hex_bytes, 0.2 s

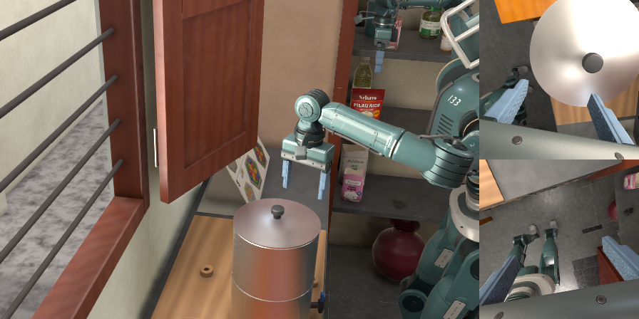R 467 586 1799, 0 100 0, 22 0 97, 110. L 173 688 1168, 0 100 0, -85 -1 52, 80. Base. Camera 1092, 1 47 88, 100 -3 0

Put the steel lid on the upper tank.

done
